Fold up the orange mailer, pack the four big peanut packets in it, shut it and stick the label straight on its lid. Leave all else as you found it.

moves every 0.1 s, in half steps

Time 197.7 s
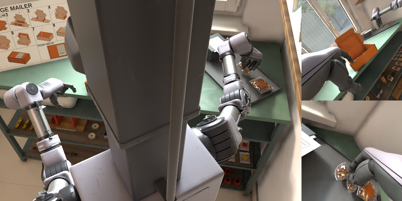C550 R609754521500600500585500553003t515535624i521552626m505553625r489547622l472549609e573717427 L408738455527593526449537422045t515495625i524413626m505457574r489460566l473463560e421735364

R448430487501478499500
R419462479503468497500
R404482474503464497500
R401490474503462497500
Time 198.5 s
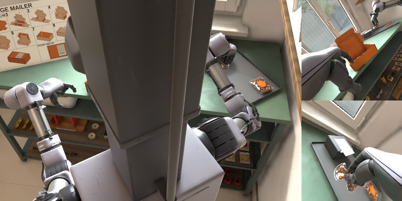C550 R572742512505600507548491587003t515534624i521552626m505553625r489547622l472549609e580728414 L408738455527593526449537422045t515495625i524413626m505457574r489460566l473463560e421735364

R405494470503462500500
R405494467503460500500
R407496463501462501500
R409498458503462503500
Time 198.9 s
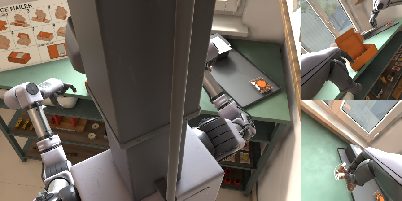C550 R552740505503599510522489597003t515534624i521552626m505553625r489547622l472549609e576734411 L408738455527593526449537422045t515495625i524413626m505457574r489460566l473463560e421735364

R410498454503462506500
R413500452501462504500
R415500450501462504500
R411500449501460507500
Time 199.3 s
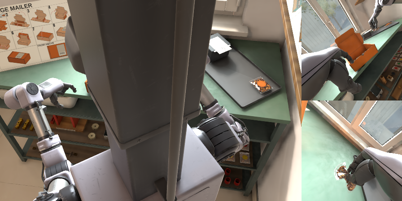C550 R532740495498599513494487599003t515534624i521552626m505553625r489547622l472549609e570740406 L408738455527593526449537422045t515495625i524413626m505457574r489460566l473463560e421735364

R409500447500460506500
R412500447500462506500
R413500449500464506500
R413500449501462504500
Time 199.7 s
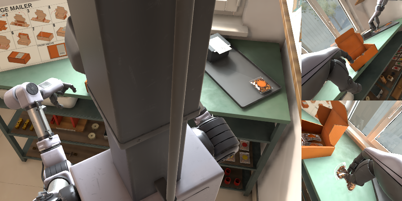C550 R512740484491599512466486593003t515534624i521552626m505553625r489547622l472549609e558747402 L408738455527593526449537422045t515495625i524413626m505457574r489460566l473463560e421735364

R411500449501460504500
R413500452500462506500
R417500462500464506500
R417500470501462504500
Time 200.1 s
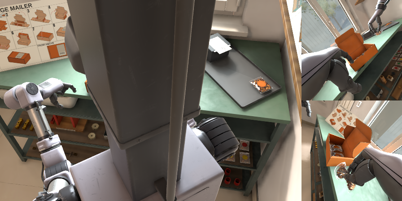C550 R493740473484598509441484579003t515534624i521552626m505553625r489547622l472549609e540752397 L408738455527593526449537422045t515495625i524413626m505457574r489460566l473463560e421735364

R417500483500462503500
R419502497499462501500
R419500514503462500500
R418500528506464497500
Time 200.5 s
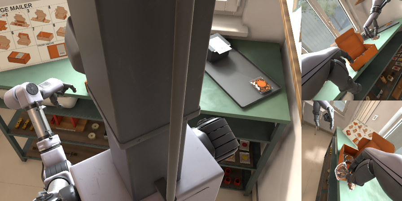C550 R475741473482598505421482559003t515534624i521552626m505553625r489547622l472549609e524749400 L408738455527593526449537422045t515495625i524413626m505457574r489460566l473463560e421735364

R414502539509472495500
R415502547513480494500
R419502551520488493500
R426502553522492491500
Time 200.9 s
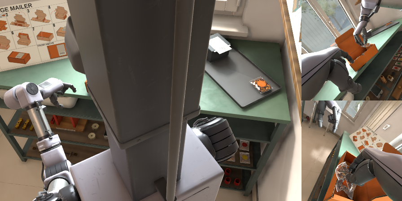C550 R456741483486598511411482543003t515534624i521552626m505553625r489547622l472549609e507740405 L408738455527593526449537422045t515495625i524413626m505457574r489460566l473463560e421735364

R429506553522494491500
R435514553522496491500
R459534545516498494500
R485552535509500498500
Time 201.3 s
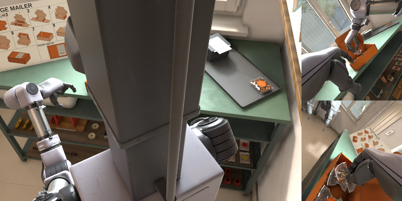C550 R443745495491597524408483536003t515535624i521552626m505553625r489547622l472549609e498733408 L408738455527593526449537422045t515495625i524413626m505457574r489460566l473463560e421735364

R502556523504502499500
R506552513
R504546507
R503540503
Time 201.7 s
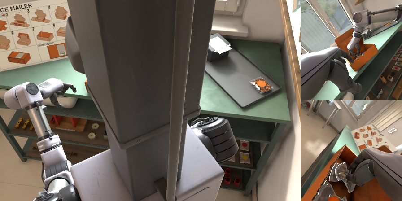C550 R443756498492596525408483536003t515535624i521552626m505553625r489547622l472549609e500734408 L408738455527593526449537422045t515495625i524413626m505457574r489460566l473463560e421735364

R501522501
hold
R500500500
hold
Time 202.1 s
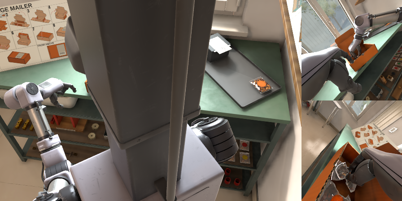C550 R444759498492596525408483536003t515535624i521552626m505553625r489547622l472549609e500735408 L408738455527593526449537422045t515495625i524413626m505457574r489460566l473463560e421735364

hold
hold
hold
hold
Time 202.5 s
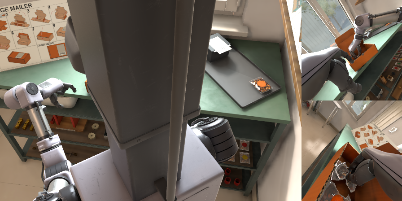C550 R444759498492596525408483536003t515535624i521552626m505553625r489547622l472549609e500735407 L408738455527593526449537422045t515495625i524413626m505457574r489460566l473463560e421735364

hold
hold
hold
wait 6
Rr500501500
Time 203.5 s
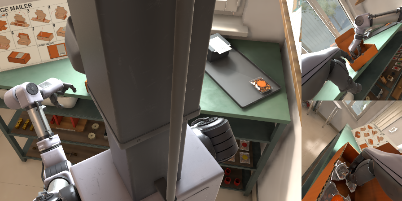C550 R444759498492596525408483536003t515535624i521552626m505553625r489547622l472549609e500735407 L408738455527593526449537422045t515495625i524413626m505457574r489460566l473463560e421735364

Rt499491502i501511502m500512502r499511503l498511503
Rt499472502i503533503m500527503r497531504l493533502
Rt500463501i504546500m500545500r496549500l491542497
Rt501466498r496539498l493535494
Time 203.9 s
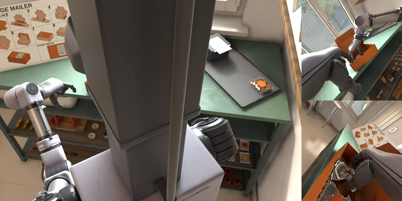C550 R444759498492596525408483536067t515506627i524589628m505587628r486585625l464583611e500735407 L408738455527593526449537422045t515495625i524413626m505457574r489460566l473463560e421735364

Ri502520496r498522497
Ri501507498m500508498r499510498
Rl499506497
hold
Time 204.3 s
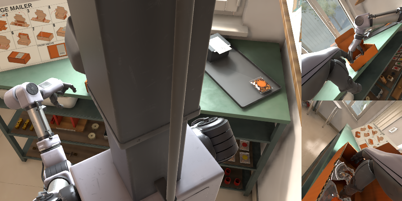C550 R444759498492596525408483536094t515493624i526601625m505601625r484601622l462596606e500735407 L408738455527593526449537422045t515495625i524413626m505457574r489460566l473463560e421735364

Rm500501500
hold
hold
hold
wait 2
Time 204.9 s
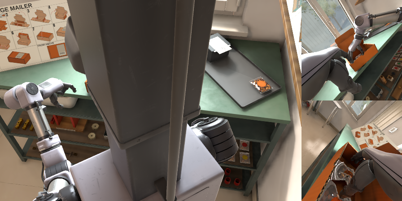C550 R444759498492596525408483536094t515492624i526601625m505602625r484601622l462595606e500735407 L408738455527593526449537422045t515495625i524413626m505457574r489460566l473463560e421735364

hold
R500496500
R501474499
R499446496
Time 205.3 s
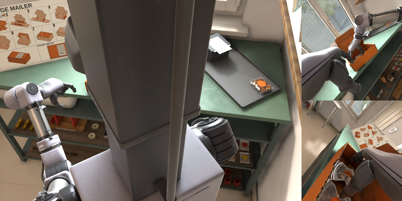C550 R444757498492596525408483536094t515492624i526601625m505602625r484601622l462595606e500735408 L408738455527593526449537422045t515495625i524413626m505457574r489460566l473463560e421735364

R499426484499500501500
R507424469496502501500
R537446451487506504500
R568474438480508507500
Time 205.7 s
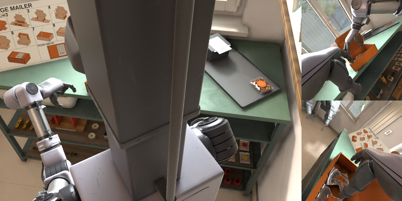C550 R446742491490597522410482539095t515492624i526601625m505602625r484601622l462595606e499735406 L408738455527593526449537422045t515495625i524413626m505457574r489460566l473463560e421735364

R588492434475510509500
R591498437473514508500
R585498448474520510500
R574500460477526510500
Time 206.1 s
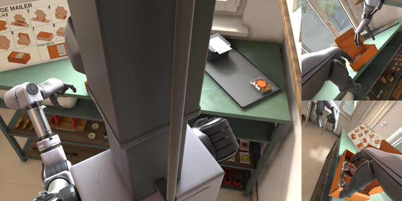C550 R465740477484599506416483552095t515492624i526601625m505602625r484601622l462595606e513745402 L408738455527593526449537422045t515495625i524413626m505457574r489460566l473463560e421735364

R564502472480532510500
R553500482485534511500
R549500486487536509500
R549500488488536508500
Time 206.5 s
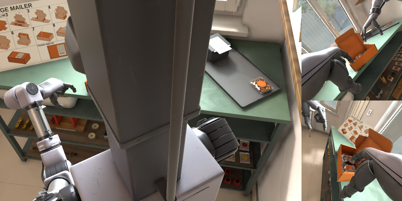C550 R477740472477597500434484573095t515492624i526601625m505602625r484601622l462595606e525750398 L408738455527593526449537422045t515495625i524413626m505457574r489460566l473463560e421735364

R551502494488536505500
R558502499490538504500
R565500506492536500500
R573500512493536495500
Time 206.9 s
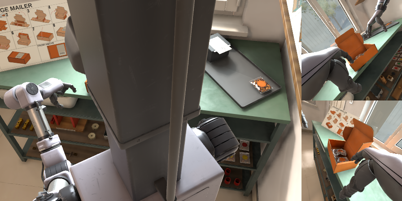C550 R489740471474596500457489590095t515492624i526601625m505602625r484601622l462595606e536753396 L408738455527593526449537422045t515495625i524413626m505457574r489460566l473463560e421735364

R582502523495536491500
R590502532498534486500
R594502536497534481500
R596502538497534481500
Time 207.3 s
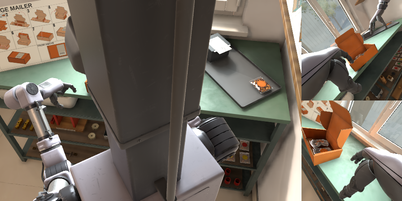C550 R509741477483599502482495598095t515492624i526601625m505602625r484601622l462595606e551750400 L408738455527593526449537422045t515495625i524413626m505457574r489460566l473463560e421735364

R596502538498534480500
R597502539498534480500
R596502538497534481500
R596502538497534481500
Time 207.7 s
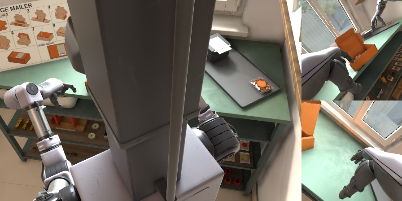C550 R531741485498600502507498600095t515492624i526601625m505602625r484601622l462595606e565744405 L408738455527593526449537422045t515495625i524413626m505457574r489460566l473463560e421735364

R594504539498534480500
R596504538498534480500
R595504533498534483500
R598506531497536484500
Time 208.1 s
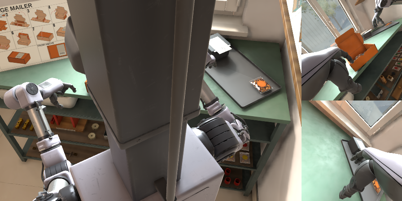C550 R553742493511599499533498594095t515492624i526601625m505602625r484601622l462595606e573737408 L408738455527593526449537422045t515495625i524413626m505457574r489460566l473463560e421735364

R596506523495536488500
R595508519498536491500
R597510515497536494500
R597512509496538496500
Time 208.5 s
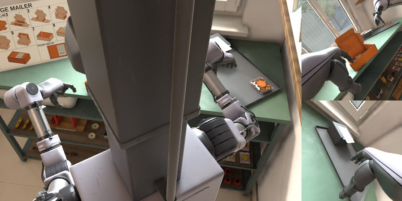C550 R575744497516598491558498582095t515492624i526601625m505602625r484601622l462595606e581730411 L408738455527593526449537422045t515495625i524413626m505457574r489460566l473463560e421735364

R596510505497538497500
R596510505497538497500
R595510504496538498500
R595510504496538498500
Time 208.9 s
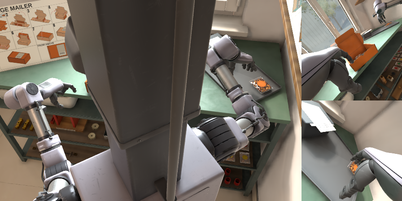C550 R596746497513598484579500562095t515492624i526601625m505602625r484601622l462595606e587723413 L408738455527593526449537422045t515495625i524413626m505457574r489460566l473463560e421735364

R596510505497538497500
R593512505499538499500
R596512505497538500500
R588510505496534498500
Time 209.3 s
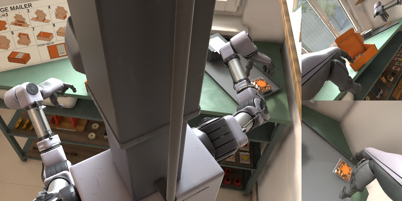C550 R617749498507597478593501536095t515492624i526601625m505602625r484601622l462595606e585718418 L408738455527593526449537422045t515495625i524413626m505457574r489460566l473463560e421735364

R554506503497522497500
R515502502
hold
R497502500
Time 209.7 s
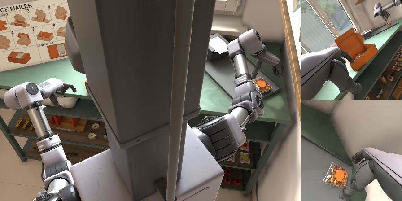C550 R624749498506597476596501527095t515492624i526601625m505602625r484601622l462595606e582716423 L408738455527593526449537422045t515495625i524413626m505457574r489460566l473463560e421735364

hold
hold
R500526500
R499552499
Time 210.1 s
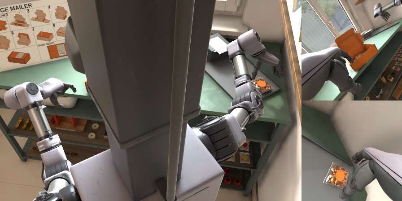C550 R624752498506597476596500527095t515492624i526601625m505602625r484601622l462595606e582716422 L408738455527593526449537422045t515495625i524413626m505457574r489460566l473463560e421735364

R499552499
R500542500
R500532503
R500526500
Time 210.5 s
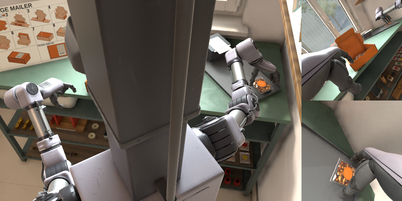C550 R624762498506597476596500527095t515492624i526601625m505602625r484601622l462595606e579719422 L408738455527593526449537422045t515495625i524413626m505457574r489460566l473463560e421735364

R499516499
hold
hold
hold
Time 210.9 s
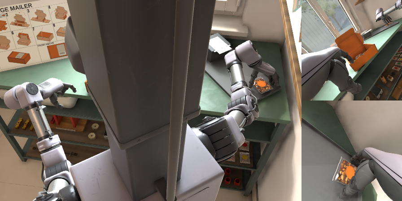C550 R624764498506597476596500527095t515492624i526601625m505602625r484601622l462595606e579720422 L408738455527593526449537422045t515495625i524413626m505457574r489460566l473463560e421735364

hold
Rt500503500i500497500m500498500l501497501
Rt500506500i499494500m500495500r500496499l501494502
Rt500509500i499491500m500492500r501493499l502492502
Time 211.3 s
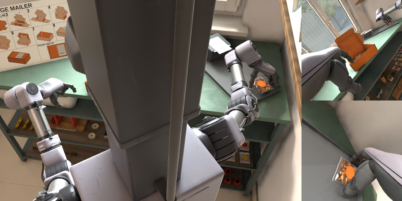C550 R624764498506597476596500527086t516496624i525597625m505598625r485599622l463588609e579720422 L408738455527593526449537422045t515495625i524413626m505457574r489460566l473463560e421735364

Rt499511500i499490500m500490500r501490500l502493501
Rt499511500i499490500m500489500r501490500l501493500
Rt500511500i499490500m500489500r501489500l501494499
Rt500511500i499489500m500489500r501489500
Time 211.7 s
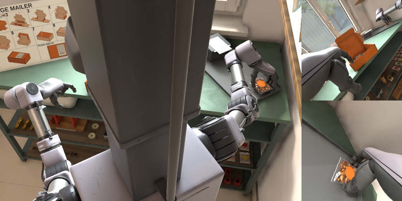C550 R624764498506597476596500527061t515509624i524584625m505585625r486586622l465578610e579720422 L408738455527593526449537422045t515495625i524413626m505457574r489460566l473463560e421735364

Rt500511500i499489500m500488500r501489500l501495499
Rt500511500i499488500m500488500r501489500l501493499
Rt500510500i499488500m500488500r501489500l502491500
Rt500510500i499488500m500488500r501489500l502490500
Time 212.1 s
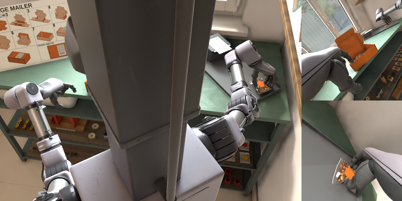C550 R624763498506597476596500527037t515519625i523571626m505572626r487572622l467570609e579720422 L408738455527593526449537422045t515495625i524413626m505457574r489460566l473463560e421735364

Rt500510500i499488500m500488500r501489500l501495500
Rt500511500i499494500m500494500r500495500l501495500
Rt500508499i499494499m500494499r500495500l501496500
Rt502515496i499490497m500494498r501494500l501494500
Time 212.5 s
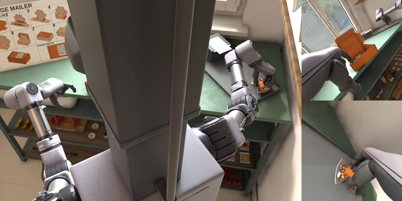C550 R624763498506597476596500527022t514527625i522563626m505564626r488564622l469563610e579720422 L408738455527593526449537422045t515495625i524413626m505457574r489460566l473463560e421735364

Rt503528490i499482494m500489496r501491500l502492500
Rt504535485i498479492m500488495l501494500
Rt503527488i499484494r500495500
Rt503516493i499487495m500495498r500496500l501497500
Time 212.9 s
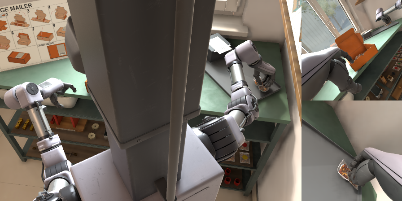C550 R624763498506597476596500527000t514542620i521556624m505556623r489555622l470556610e579720422 L408738455527593526449537422045t515495625i524413626m505457574r489460566l473463560e421735364

Rt503511496i499489496m500496499r500497500
Rt503506499i499491498m500497500r500497500l501497500
R500502500t502502500i499493498r500497500
Rt502500501i499494499r500497500l501497500
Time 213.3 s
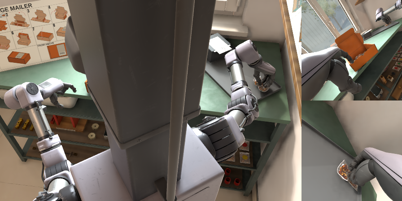C550 R624763498506597476596500527000t514540622i521555625m505555624r489552622l471553610e579720422 L408738455527593526449537422045t515495625i524413626m505457574r489460566l473463560e421735364

Rt502500500i500495499m500498500r500497500
Rt501499501i500497500m500499501
Rt501499501
Rt501499501r500499499l500499500
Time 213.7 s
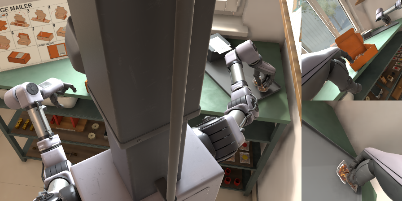C550 R624763498506597476596500527002t514536624i521554625m505554625r489550622l471551610e579720422 L408738455527593526449537422045t515495625i524413626m505457574r489460566l473463560e421735364

Rr500498499l500498500
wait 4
Rt501500500
hold
hold
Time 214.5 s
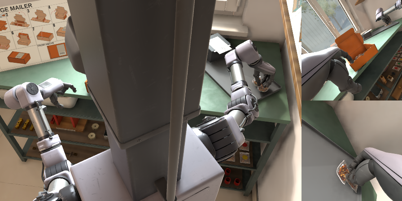C550 R624763498506597476596500527003t515536624i521553625m505554625r489548621l471549610e579720422 L408738455527593526449537422045t515495625i524413626m505457574r489460566l473463560e421735364

hold
Ri500499500
hold
hold
hold
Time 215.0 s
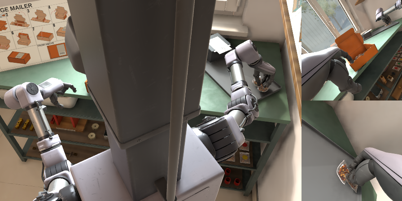C550 R624763498506597476596500527003t515536624i521554626m505554625r489548621l471549610e579720422 L408738455527593526449537422045t515495625i524413626m505457574r489460566l473463560e421735364

R499498499
R499480499
R499454499
R492426500501496501500
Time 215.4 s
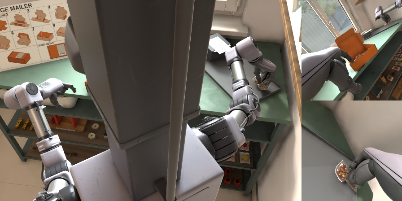C550 R623757498506597477596500527004t516535624i521553626m505554625r489548621l471549610e580719422 L408738455527593526449537422045t515495625i524413626m505457574r489460566l473463560e421735364

R479410500504490502500
R450432499506480503500
R421460496508470506500
R405482494508466509500
